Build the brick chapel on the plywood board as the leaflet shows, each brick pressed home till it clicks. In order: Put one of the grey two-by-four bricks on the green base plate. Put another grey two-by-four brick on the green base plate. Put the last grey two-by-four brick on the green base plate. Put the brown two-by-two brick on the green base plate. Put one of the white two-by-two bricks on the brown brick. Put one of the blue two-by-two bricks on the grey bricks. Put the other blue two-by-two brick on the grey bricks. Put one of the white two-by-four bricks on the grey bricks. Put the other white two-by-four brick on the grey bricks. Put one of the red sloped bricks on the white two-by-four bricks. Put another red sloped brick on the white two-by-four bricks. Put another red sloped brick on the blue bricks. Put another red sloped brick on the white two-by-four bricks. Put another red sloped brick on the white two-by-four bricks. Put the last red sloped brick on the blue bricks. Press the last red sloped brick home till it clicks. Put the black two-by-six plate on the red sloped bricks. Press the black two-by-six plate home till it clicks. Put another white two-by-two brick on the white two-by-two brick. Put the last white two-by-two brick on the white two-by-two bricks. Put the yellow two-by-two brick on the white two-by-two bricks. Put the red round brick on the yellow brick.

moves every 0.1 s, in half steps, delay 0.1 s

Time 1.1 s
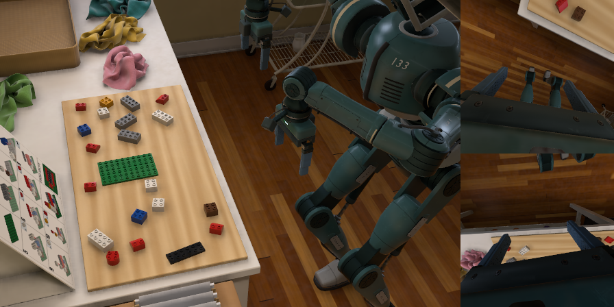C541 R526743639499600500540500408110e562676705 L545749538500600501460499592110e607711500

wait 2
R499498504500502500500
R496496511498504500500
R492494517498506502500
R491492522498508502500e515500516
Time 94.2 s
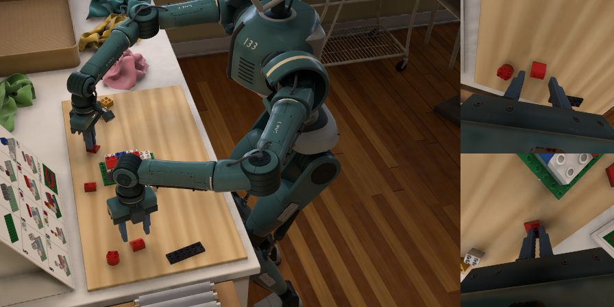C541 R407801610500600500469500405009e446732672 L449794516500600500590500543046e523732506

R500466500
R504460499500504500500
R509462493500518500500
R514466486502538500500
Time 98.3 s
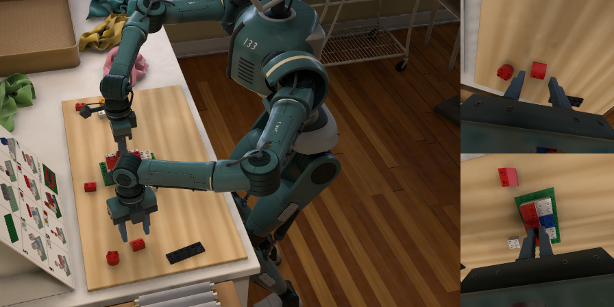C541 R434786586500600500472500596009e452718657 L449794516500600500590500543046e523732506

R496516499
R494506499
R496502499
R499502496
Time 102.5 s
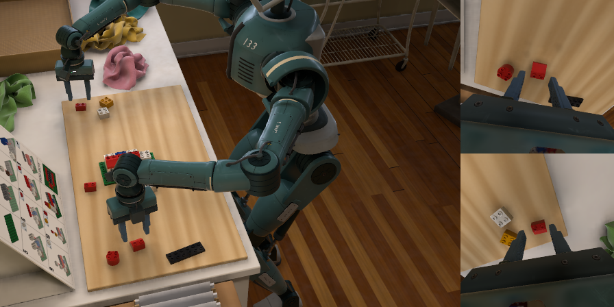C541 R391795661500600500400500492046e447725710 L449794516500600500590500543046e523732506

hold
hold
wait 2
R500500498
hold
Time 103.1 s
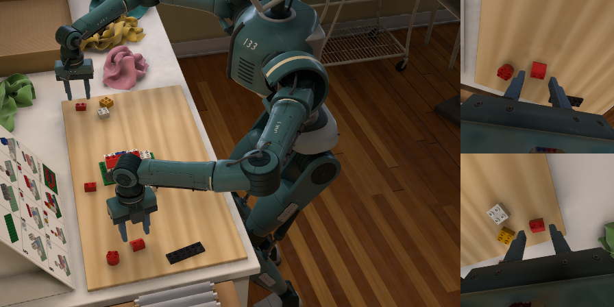C541 R391796662500600500400500490046e447725710 L449794516500600500590500543046e523732506

hold
hold
R500514502
R501528506
R501536506
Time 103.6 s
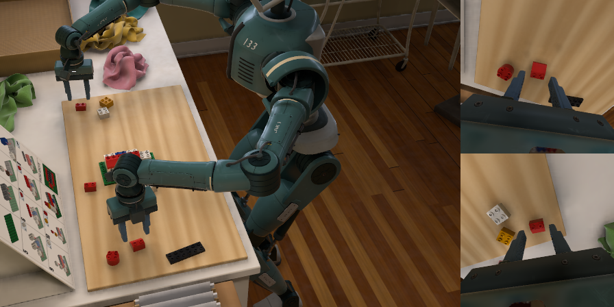C541 R391796662500600500400500490046e447726710 L449794516500600500590500543046e523732506

R501534504
R500526500
R498514500500500500472
R500508500
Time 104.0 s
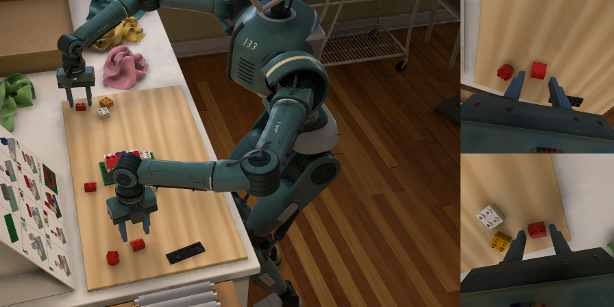C541 R391803663500600500400500490046e446729709 L449794516500600500590500543046e523732506

hold
hold
R500500500
hold
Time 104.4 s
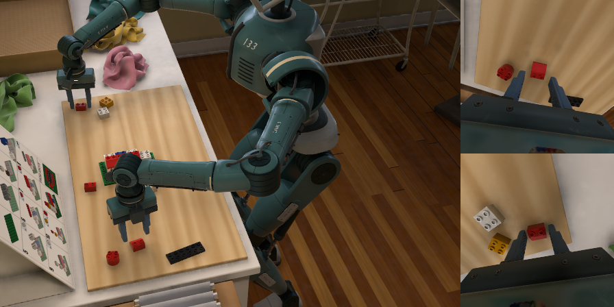C541 R391805663500600500400500490043e446730709 L449794516500600500590500543046e523732506

hold
hold
hold
R500484500
R502468498
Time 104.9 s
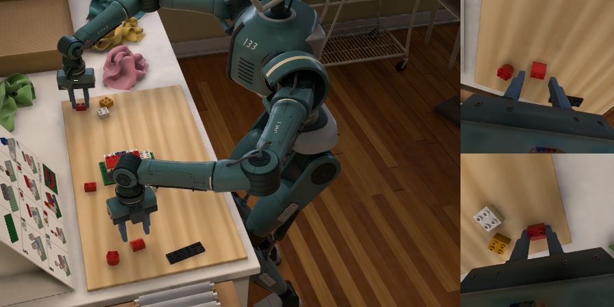C541 R391805663500600500400500490031e446730709 L449794516500600500590500543046e523732506

R507454491
R517450477
R537458448500496500500
R555468421502494500500e496472474
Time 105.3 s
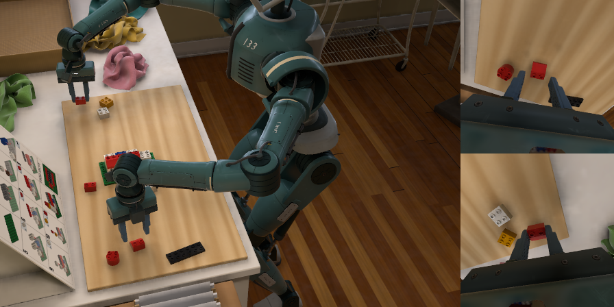C541 R393796660500600500400500490031e447725710 L449794516500600500590500543046e523732506

R565476407502492500500
R570476401500492500500
R572480400500492500500
R570482401500492500500
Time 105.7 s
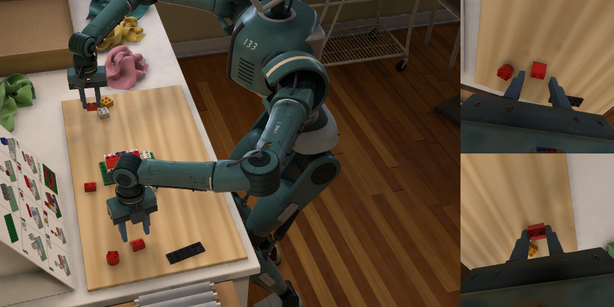C541 R406790641500600500401500485031e445721703 L449794516500600500590500543046e523732506

R570484399500492500500
R572484398500492500500
R572488398500494500500
R570490399498492500500e508492416
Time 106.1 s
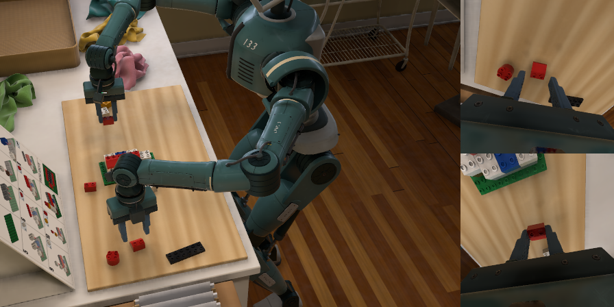C541 R421786619500600501402500479031e445718688 L449794516500600500590500543046e523732506

R568494403498492500500e514490415
R562496414500494500500
R544498439500494500500
R527498462
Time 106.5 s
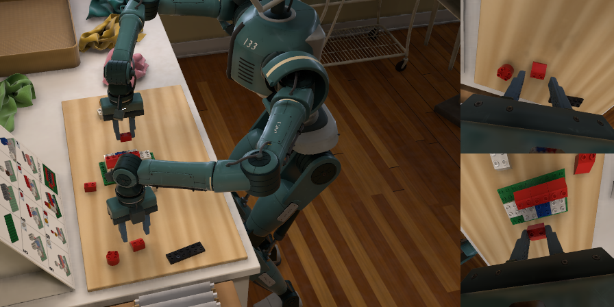C541 R436784598500600501403500474031e447717670 L449794516500600500590500543046e523732506

R513500482
hold
hold
hold
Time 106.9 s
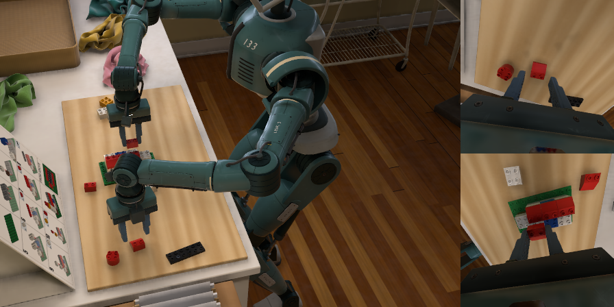C541 R440784592500600500404500472031e449717666 L449794516500600500590500543046e523732506

hold
hold
hold
R498500502
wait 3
R498508502
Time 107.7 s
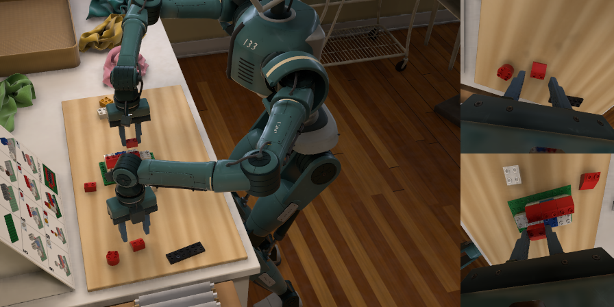C541 R439784593500600500404500472031e449717666 L449794516500600500590500543046e523732506

R499518506500498500500
R499528506
R500530502
R502530498
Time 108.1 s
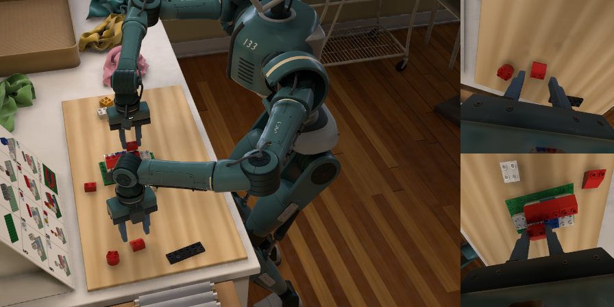C541 R439788594500600500404500472031e448719667 L449794516500600500590500543046e523732506

R501524496
R500514500
R498504502
R496502501
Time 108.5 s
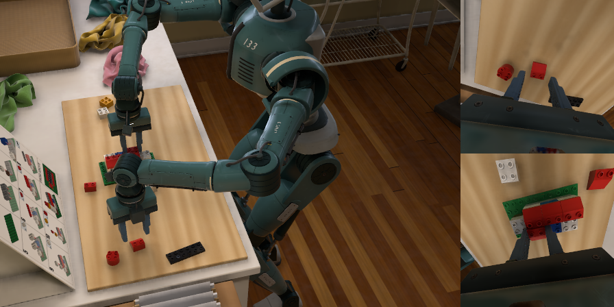C541 R439792593500600500404500471031e448721666 L449794516500600500590500543046e523732506

R496502499
R497502496
R499502494
R503502495
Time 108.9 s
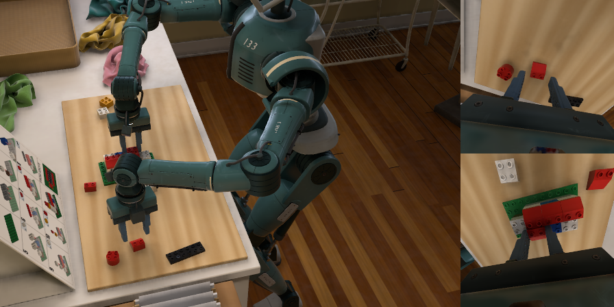C541 R439792593500600500404500472031e448722666 L449794516500600500590500543046e523732506

R506502499
R507502503
R505504505
R500512502
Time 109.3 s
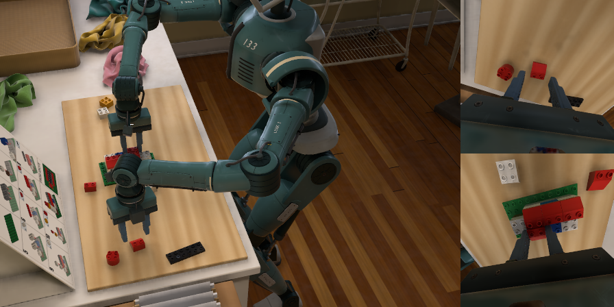C541 R440792593499600500404499471031e448721666 L449794516500600500590500543046e523732506

R498520500
R498524500
R498526500
hold
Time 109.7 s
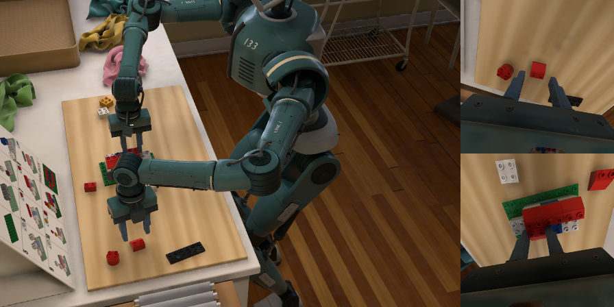C541 R439793593500600500404500471031e448722666 L450794516500600500590500543046e523732506

R498526500
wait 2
R498514500 L498514500
R498504500 L500528500e500498500
R498502500 L500536500e500500500
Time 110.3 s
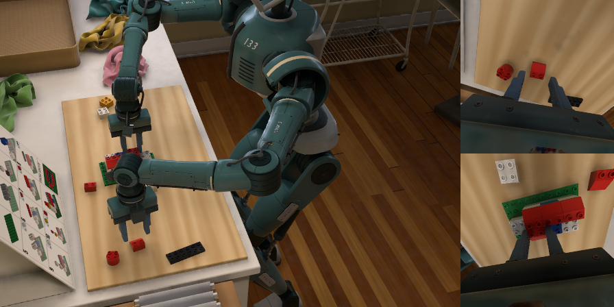C541 R439793593500600500404500471031e448722666 L450795516500600500590500544046e523732506

R498500500 L500532500e496510503
L500524500e496512503
L502518500
hold
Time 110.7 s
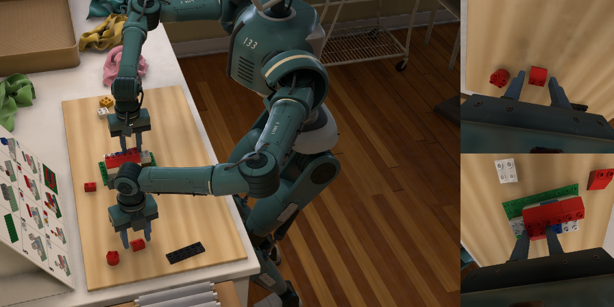C541 R439793593500600500404500471031e448721666 L450801516500600500590500543046e523733507

L500502500
hold
R502500500500500500513 L500500500500500500471
hold
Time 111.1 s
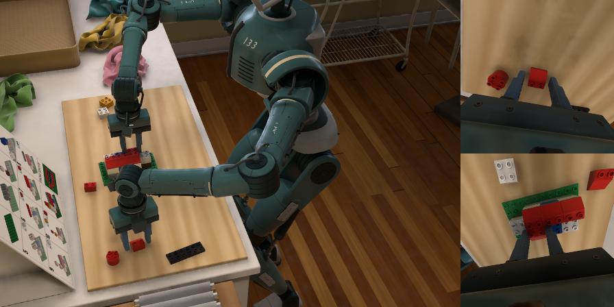C541 R439793593500600500404500472031e448722666 L450803516500600500590500544046e523734507

hold
hold
hold
hold
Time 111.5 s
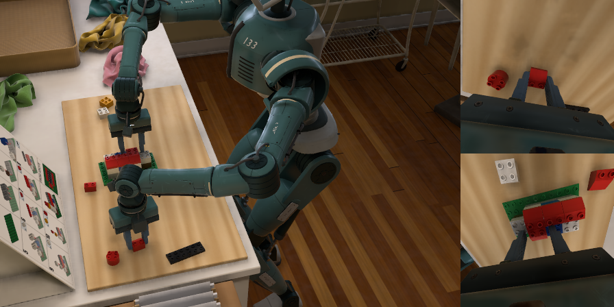C541 R439793593500600500404500471044e448722666 L450803516500600500590500544030e523734507

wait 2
R500484502 L500482500
R497466505500500500503 L498464502
R489464522500498500500 L494452515
R478472544 L487452534500502500500
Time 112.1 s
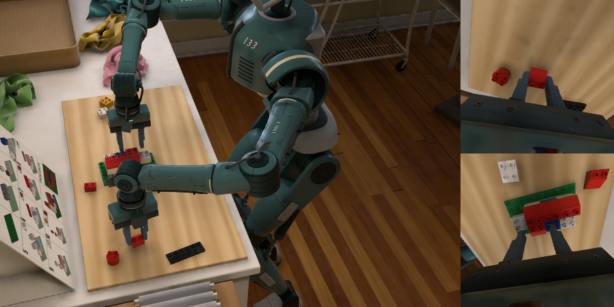C541 R439789594500600500404500471047e448720666 L450798517500600500590500544030e523733506

R461486577500496500500 L474458571500504500500
R449500603500492500500 L464468600500506500500
R442514616500492498500 L459474617500508500500e432488532
R440522616500492498500 L457476622500508500500
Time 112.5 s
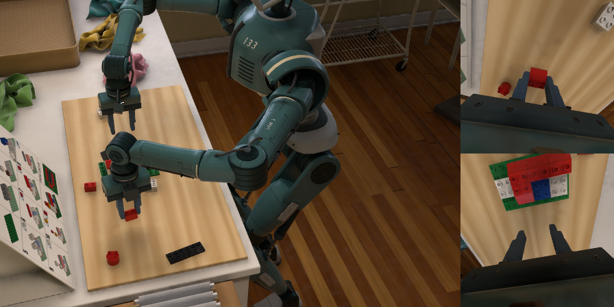C541 R430787612499600500406499467047e445717681 L443789533500600500591500540030e516730509

R442524616500492500500 L459476619500508500500
R441524618502492500500 L457476622500508500500
R444526613502492498500 L458478624500508500500
R449526603500492500500 L456484624500508500500
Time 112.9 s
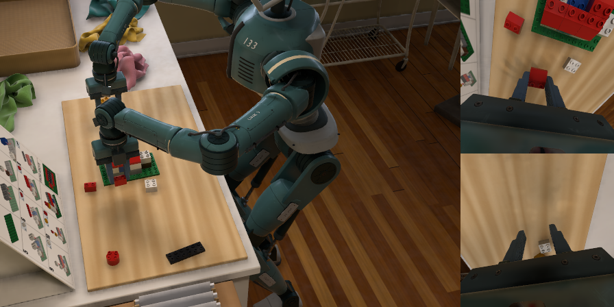C541 R417792638500600500408500462047e445720703 L434784560500600500594500535030e500728519

R461520577500494500500 L457490618502508502500
R476512546500496500500 L463496607502506502500
R489506520 L473500577500504502500
R497502507 L483502549500504500500
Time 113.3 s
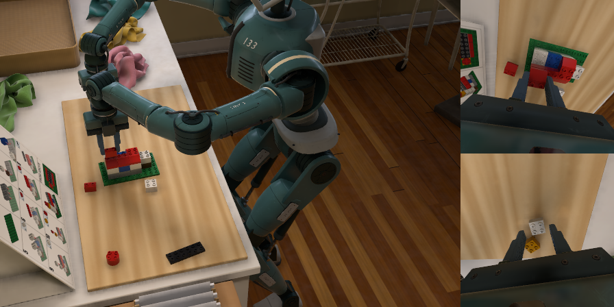C541 R411795652500600500409500458047e448723714 L427782582500600500595500530030e485728536

L491500524
L499500506
hold
hold
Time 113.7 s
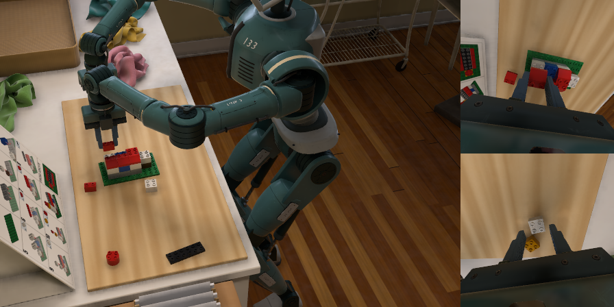C541 R410796653500600500409500458047e448723715 L424782589500600500596500529030e482728541

L500510498500498500500
L500522498
L500530498500498500500e498506500
Re499492496 L500532500
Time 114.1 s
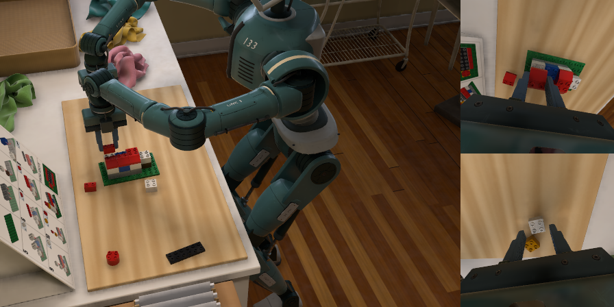C541 R410796653500600500409500458047e448723715 L424785588500600500596500530030e482729541

L500528500
L500524498
L500514500
L498506502
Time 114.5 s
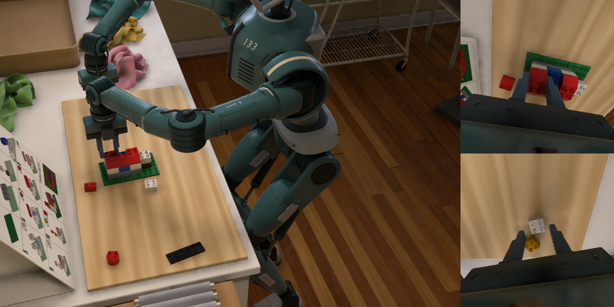C541 R410796653500600500409500458047e448722715 L424791588500600500595500530030e482731541

hold
L496504499
L497504496
L499504494
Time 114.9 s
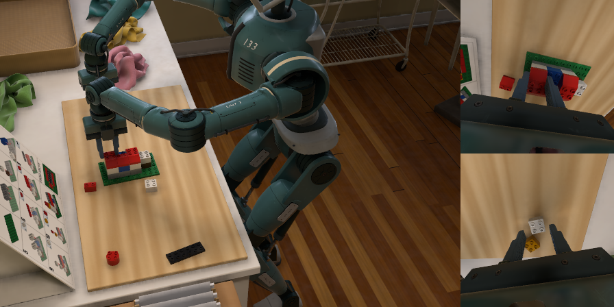C541 R410796653500600500409500458047e448722715 L424791588501600500595499530030e482731541

L503504495
L506504497
L506504501
L505506503
